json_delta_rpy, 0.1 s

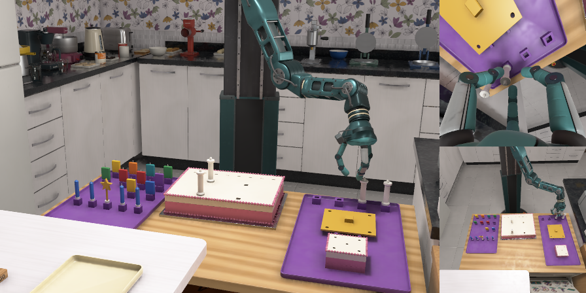R 464 332 119, 0 -1 -100, -97 -23 0, 36, tips 0 -27 152, 23 13 153, -23 13 153. Base. Camera 1989 38 653, -95 -7 -29, -8 100 1

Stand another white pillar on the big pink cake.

{"arm": {"position": {"x": 0.1, "y": 6.9, "z": -0.7}, "rotation": {"roll": 0.1, "pitch": -0.1, "yaw": 0.2}, "grip": 0.24}}
